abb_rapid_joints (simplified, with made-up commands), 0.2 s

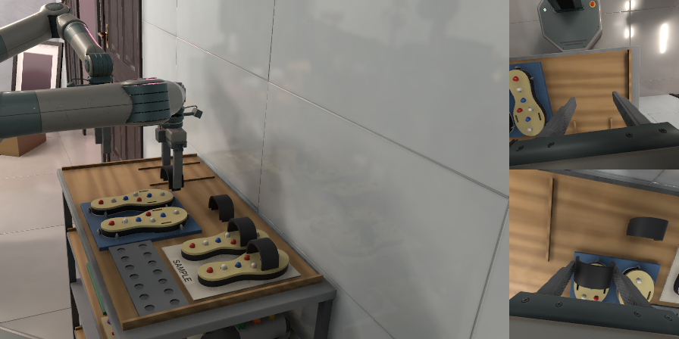R joints 99 21 -105 91 -83 78 -113, 643 -74 94, 1 0 -100, 1 -100 0, 87. L joints 111 38 -112 125 -81 73 85, 489 160 135, 0 0 -100, -5 100 0, 86. Torso joints 652. Base. Camera 173 -1457 726, 44 81 -38, 89 -45 7
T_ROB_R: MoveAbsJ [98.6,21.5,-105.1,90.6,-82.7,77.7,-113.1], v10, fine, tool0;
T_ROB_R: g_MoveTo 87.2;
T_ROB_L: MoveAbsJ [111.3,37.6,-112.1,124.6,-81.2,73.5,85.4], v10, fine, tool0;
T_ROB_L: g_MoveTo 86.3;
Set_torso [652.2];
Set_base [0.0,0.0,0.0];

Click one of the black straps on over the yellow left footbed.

T_ROB_R: MoveAbsJ [99.0,24.7,-105.7,102.5,-84.6,76.5,-104.7], v300, fine, tool0;
T_ROB_R: g_MoveTo 77.7;
Set_base [0.0,0.1,0.0];
